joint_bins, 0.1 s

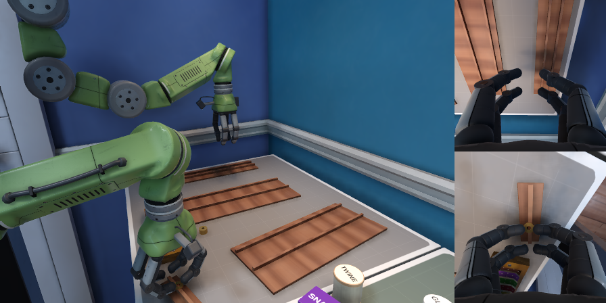R joints -3 -49 38 110 140 125 -62, 260 -171 13, -3 7 -100, -93 -38 0, 11, tips 18 -15 130, 18 12 129, -18 12 130, -18 -11 129. L joints 8 -5 61 57 118 150 22, 516 258 140, 0 0 -100, -3 100 0, 28, tips 18 22 146, 18 -22 146, -18 -22 146, -18 22 146. Torso joints 748. Base. Camera 241 -589 386, 30 90 -31, 94 -33 -5

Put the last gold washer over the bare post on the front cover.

127 125 134 131 123 136 124 15 128 128 128 128 128 128 128 128 128 128 128 128 128 128 128 128 128 128 128 57 128 128 128 128 128 128 128 128 128 128 128 128 128 128 128 128
